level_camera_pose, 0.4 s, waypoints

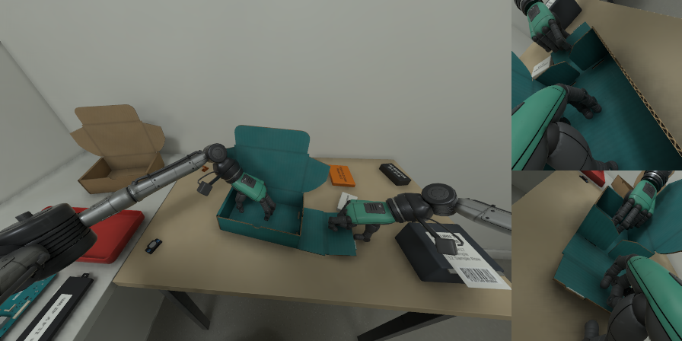R 240 451 263, -21 98 4, -94 -21 27, 28, tips 16 17 106, 16 77 108, 6 43 74, -10 40 66, -21 39 59. L -15 437 334, 1 100 1, -97 0 26, 67, tips 15 -6 124, 24 -89 126, 7 -88 125, -10 -41 64, -21 -40 59. Base. Head 7 29. Camera 454, -1 63 78, 100 2 0
R560613316479598504406479527028t500500500i500500500m500500500r500500500l500500500 L496609334501600501403500526067t500500500i500500500m500500500r500500500l500500500 B500500500 E500500

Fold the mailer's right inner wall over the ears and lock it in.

R560613316480598503406480528028t500500499i500499500 L496613334499600501403498526068m500499500r500500499
